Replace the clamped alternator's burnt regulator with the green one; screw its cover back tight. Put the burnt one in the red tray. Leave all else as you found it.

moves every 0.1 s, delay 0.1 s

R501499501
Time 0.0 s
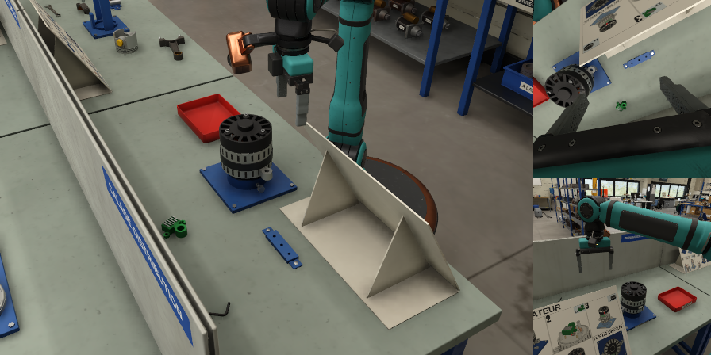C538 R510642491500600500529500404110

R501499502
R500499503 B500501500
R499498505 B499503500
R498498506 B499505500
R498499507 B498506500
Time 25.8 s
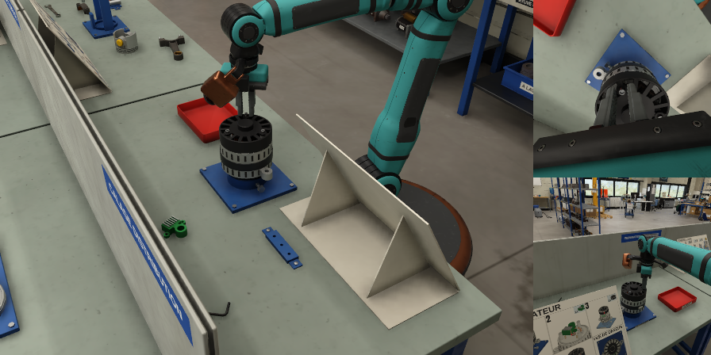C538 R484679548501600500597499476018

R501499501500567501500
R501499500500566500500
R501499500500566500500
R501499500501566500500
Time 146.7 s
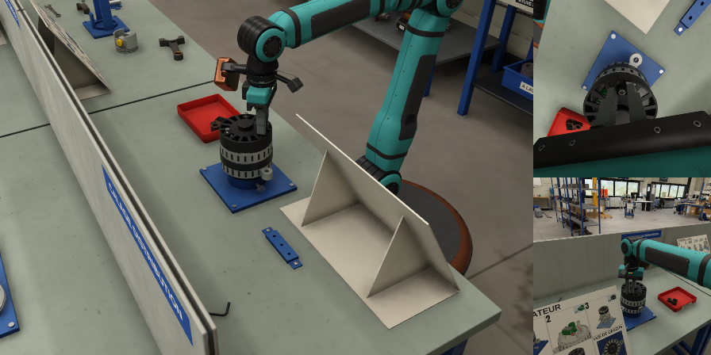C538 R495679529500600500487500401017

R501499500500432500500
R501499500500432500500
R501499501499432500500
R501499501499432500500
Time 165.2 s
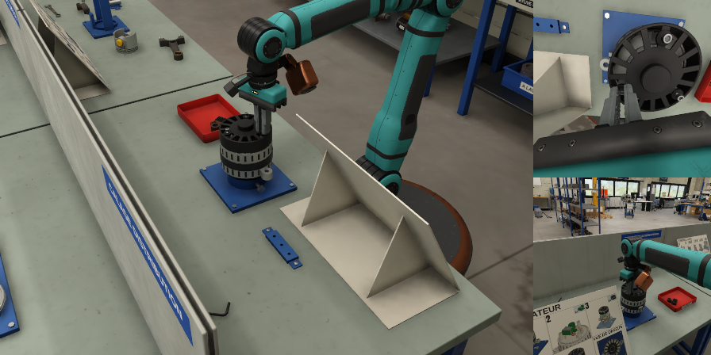C538 R495680529500600500425500567008

R501499501500437500500
R501499500499433500500
R501499500500432500500
R501499500500432500500
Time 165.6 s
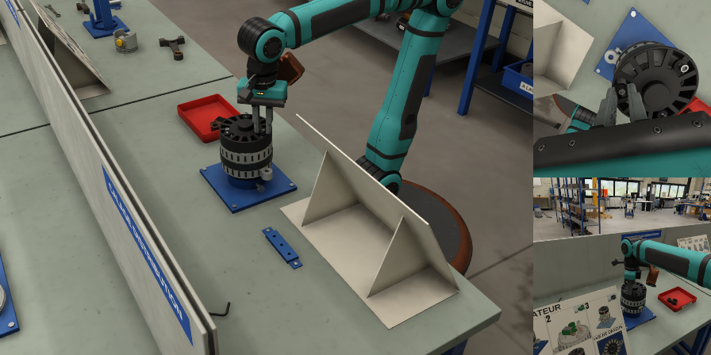C538 R495680529500600500401500511017

R501499500500432501500
R500499500499432500500
R501499501499432500500
R501499501500432500500
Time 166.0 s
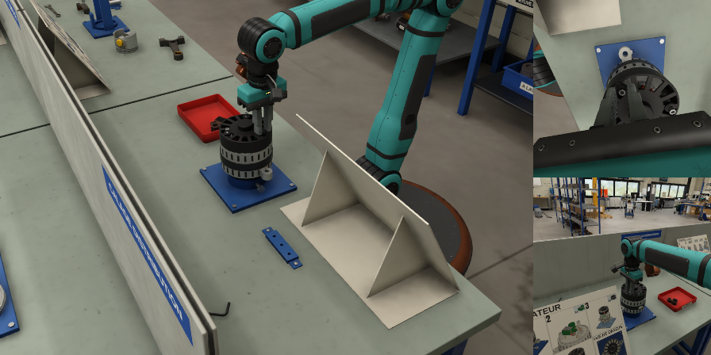C538 R495680529500600500425500434017

R501499501500432501500
R501499500500432501500
R501499500499432501500
R501499500499432500500
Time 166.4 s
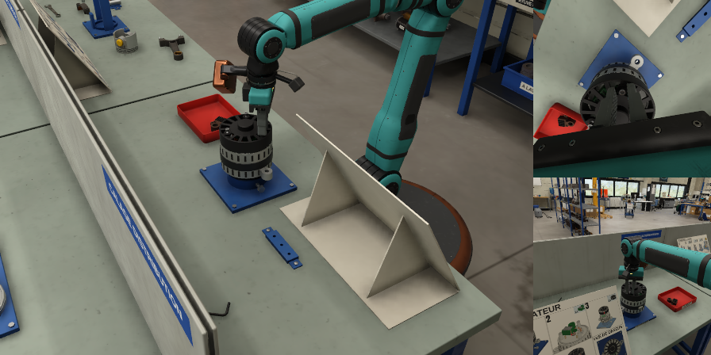C538 R495680529500600501497501400017

R501499501499432500500
R501499501500432500500
R501499501500432500500
R501499500500432500500
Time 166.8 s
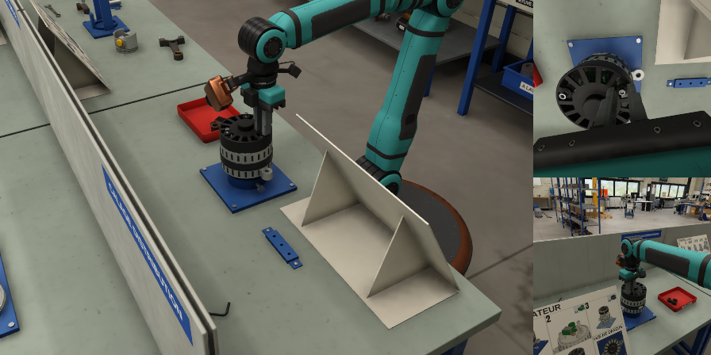C538 R495680529500600500571500430017

R500499500499432500500
R500499500499432500500
R501499501499436500500
R501499501500455500500
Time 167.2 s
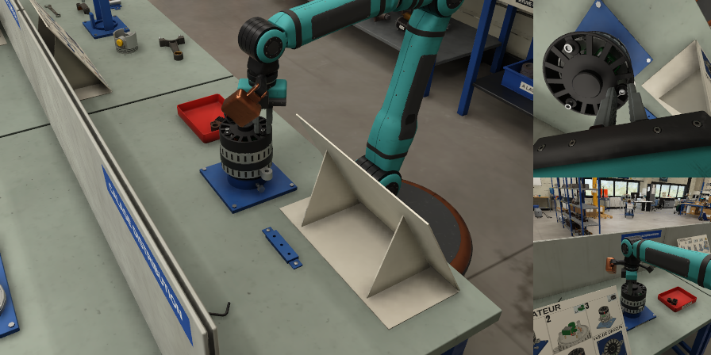C538 R495680529500600500600500505017

R501499501500481500483
R501499500500516499500
R501499500500544499500
R501499500500561500500
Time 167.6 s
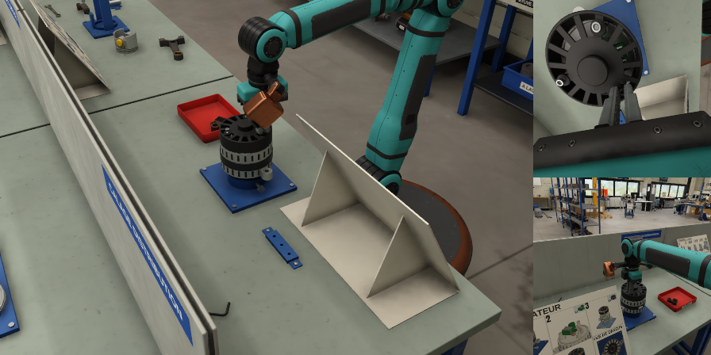C538 R495680529500600500593500537009

R501499500500567500500
R501499500500568500500
R501499500500568500500
R500499500501568501500
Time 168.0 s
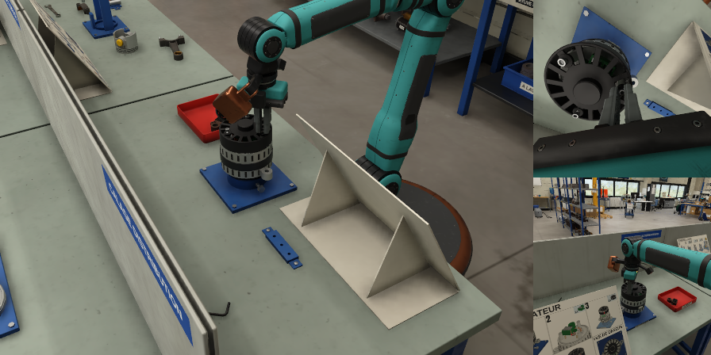C538 R495680529500600499593499463008

R500499500501568501500
R500499500501568500500
R500499500500568500500
R500499501500568500500
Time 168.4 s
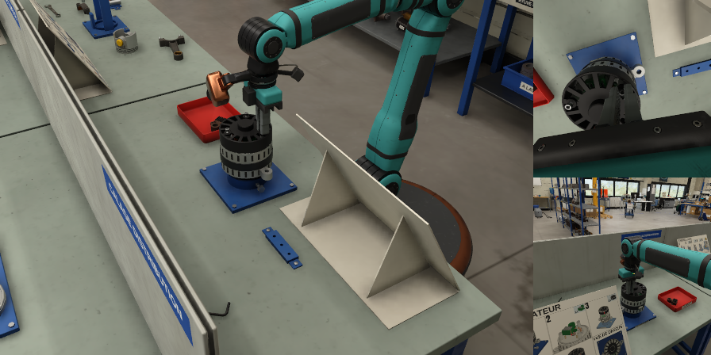C538 R495680529500600500536500407008

R500499501501568501500
R500499501501568501500
R501499501501568500500
R501499501501568500500
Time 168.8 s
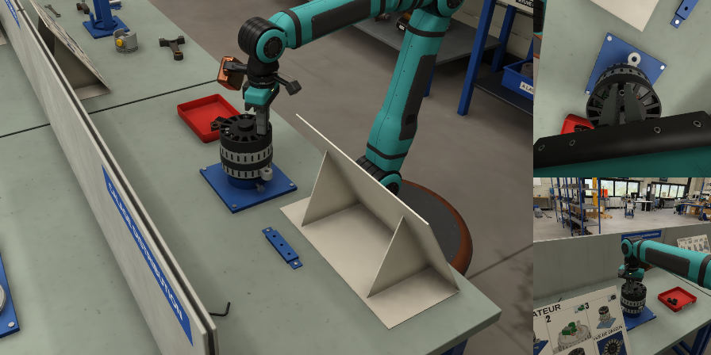C538 R495680529500600500456500410008

R501499501501568500500
R501499501501568500500
R501499501500568499500
R501499501500568499500
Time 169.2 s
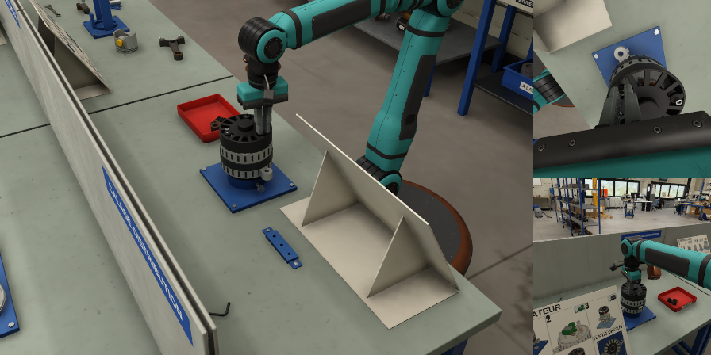C538 R495680529499600500404500472008

R501499501500568500500
R501499501500564500500
R501499501500545500500
hold
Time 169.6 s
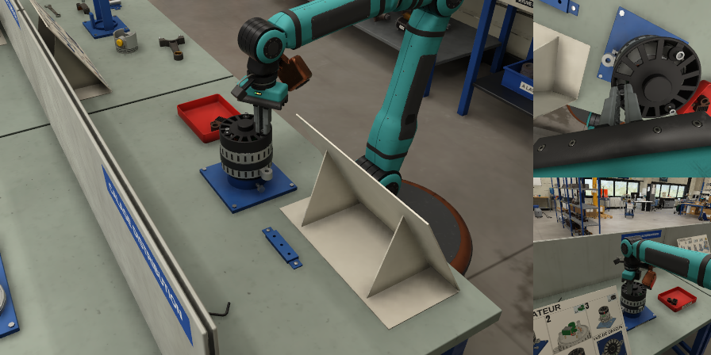C538 R495680529500600501413499550009

R501499500500507499500
R501499500500502500500
hold
hold
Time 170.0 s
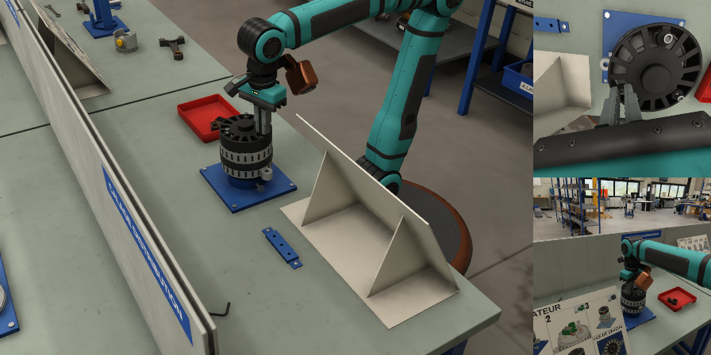C538 R495680529501600501425500566009

R500499500500500500510
R501499500500500500508
hold
hold
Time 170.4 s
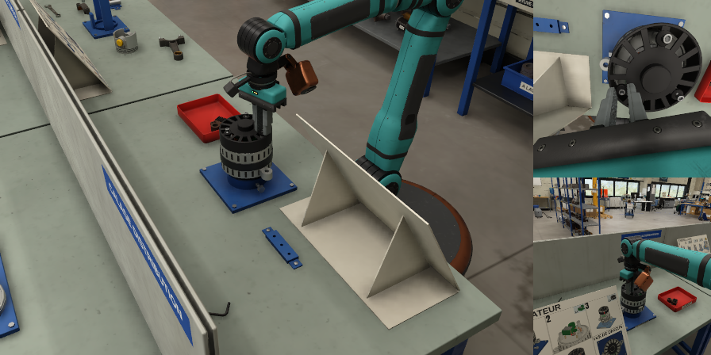C538 R495680529501600501425500567017

R501498501499498500500
R500493501499485500500
R500487501500469500500
R499483503500452500500
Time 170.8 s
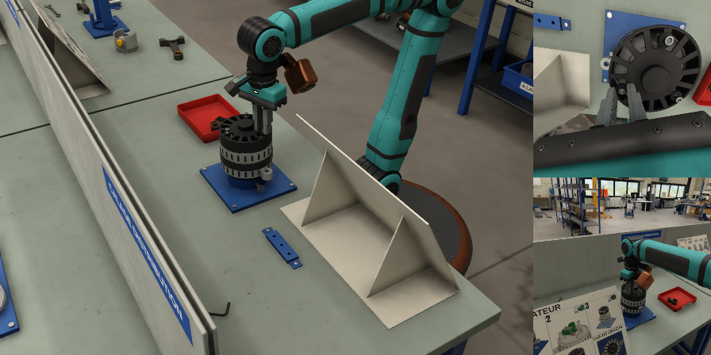C538 R495679529501600500420501560017

R497483506500443500500
R495486511500438500500
R493490514500437501500
R492493517500438501500
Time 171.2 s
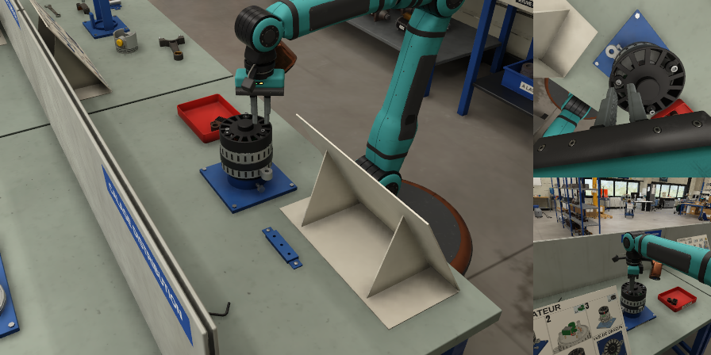C538 R493674531501600500400501496017

R491495518500438501500
R492496517500447500500
R493497513500459500500
R495498511500468500500
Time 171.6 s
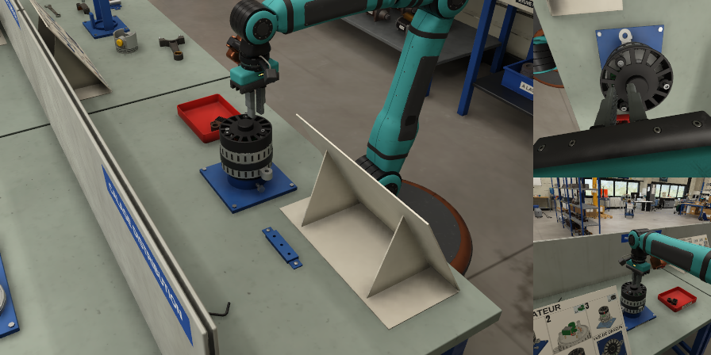C538 R490672537500600500426500433017

R495498510500469501500
R494499513500461501500
R493499516500451501500
R492501517500443500500
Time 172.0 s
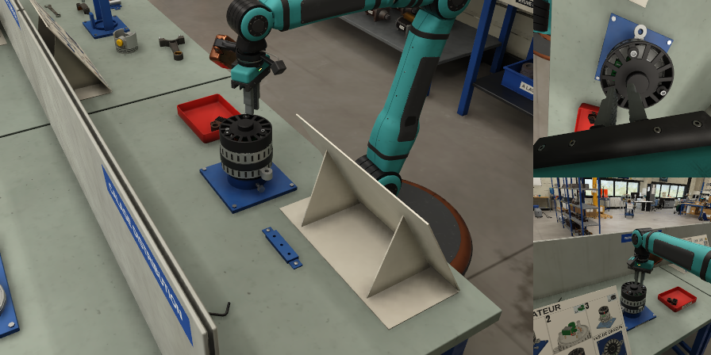C538 R488672541500600500461500408017

R492502517500440500500
R492505515500438500500
R494509512499437501500
R497513508499439501500
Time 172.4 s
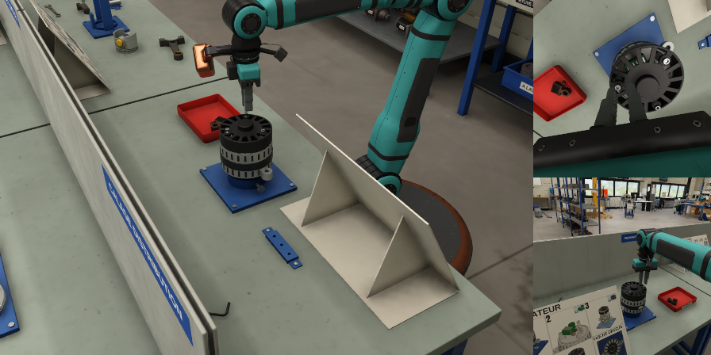C538 R485673547500600500531500405017

R499515504499447501500
R500513502500459500500
R500508500500476500500
R501503500500489500500
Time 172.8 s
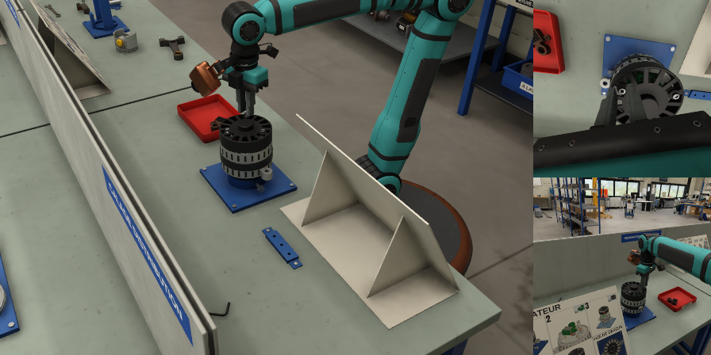C538 R484678548500600500580500440017

hold
hold
hold
R501499500500524500483
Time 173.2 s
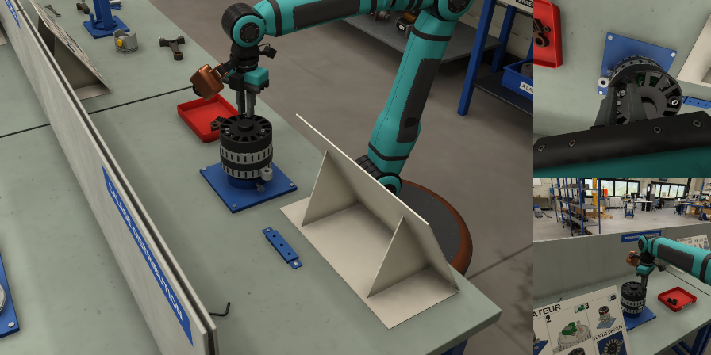C538 R484679548500600500583500445017

R501499500500547500500
R501499501500564500500
R501499501500568500500
R501499501501569500500
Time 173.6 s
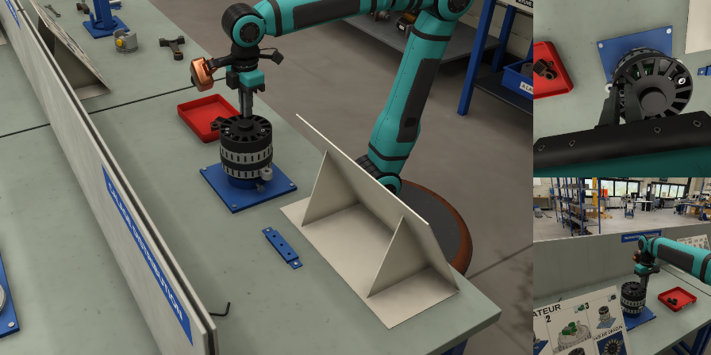C538 R484679548500600499544500410009

R501499501501569500500
R501499501501569500500
R501499501501569500500
R501499501501569500500
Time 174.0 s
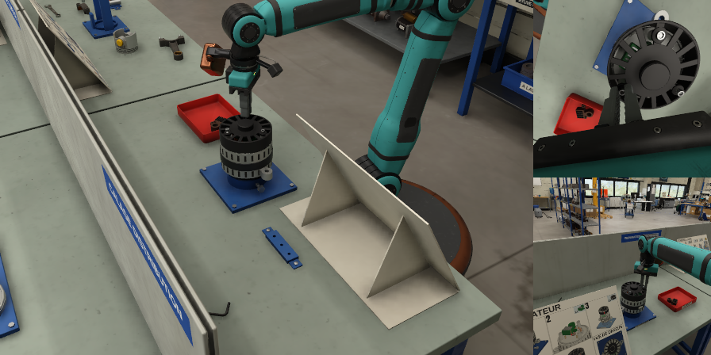C538 R484679548500600500463500407009

R501499501501569499500
R501499501500568499500
R501499501500568499500
R501499501500568500500
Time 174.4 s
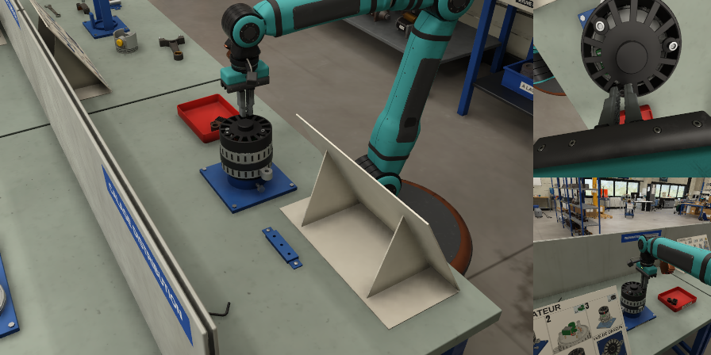C538 R484679548500600500406500465009

R501499501501569499500
R501499501500569499500
R501499501500569499500
R501499501500562500500
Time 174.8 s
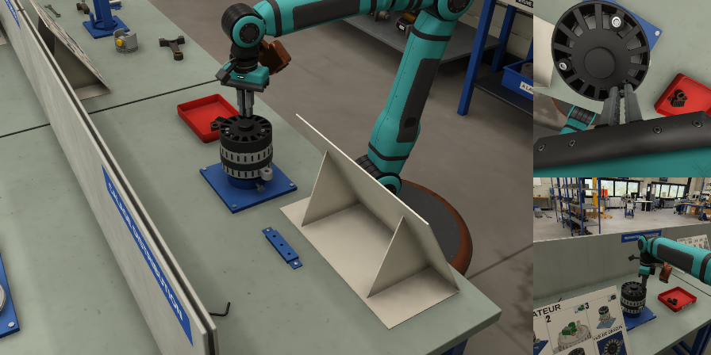C538 R484679548500600500411500546009

R501499501500541500500
hold
R501499501500505500500
hold
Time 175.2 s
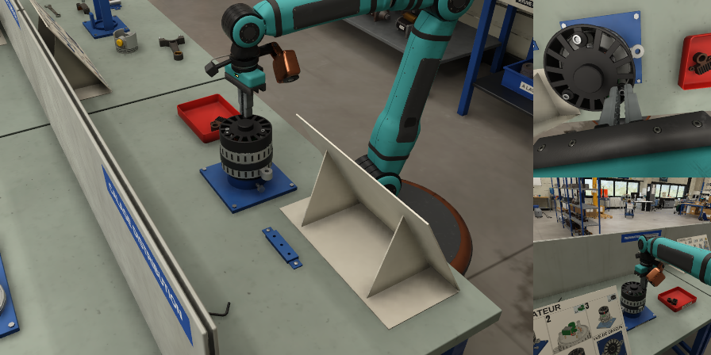C538 R484679548500600500441500581009

hold
R501499501500477500510
R501499501500455500508
R501499500500438500500
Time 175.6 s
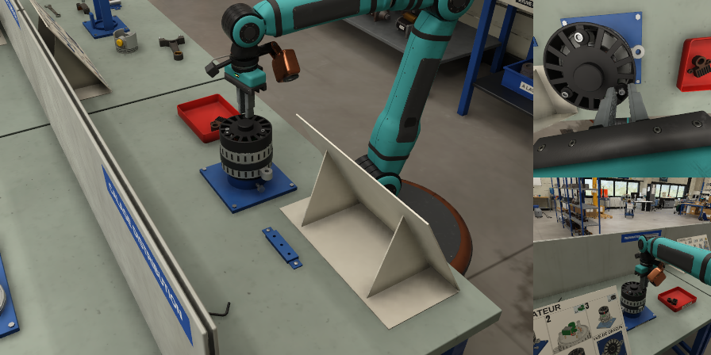C538 R484679548500600500432500573019

R501499500500434500500
R501499500500433500500
R501499500500433500500
R500499500500433500500
